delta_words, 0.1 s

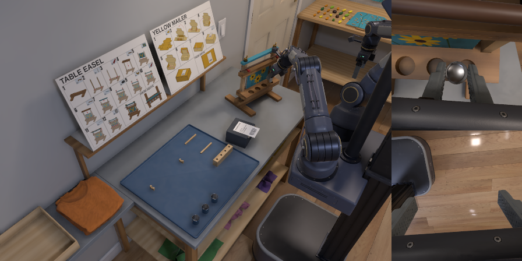R 822 875 1369, 1 100 0, 62 0 79, 110. L 419 994 1497, -30 86 41, 80 -1 60, 29. Base. Camera 1159, 0 69 73, 100 0 0

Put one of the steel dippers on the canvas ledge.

R right 0 tipaway 0 L right 12 down 7 away 18 tipaway 1 ccw 2 tipleft 1 close 29 B500500500
